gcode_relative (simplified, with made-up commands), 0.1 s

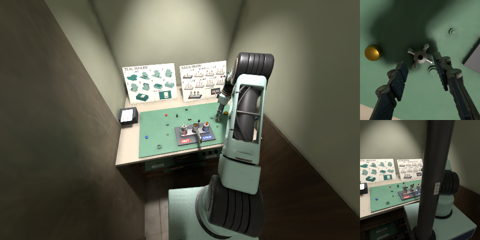R 598 -211 74, 0 0 -100, -77 64 0, 48. Base. Camera -3 129 712, 66 -5 -75, -8 -100 0

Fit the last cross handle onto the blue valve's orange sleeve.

G91 G1 X0.1 Y0.1 Z-9.1 A0.0 B0.0 C0.2 S48.4
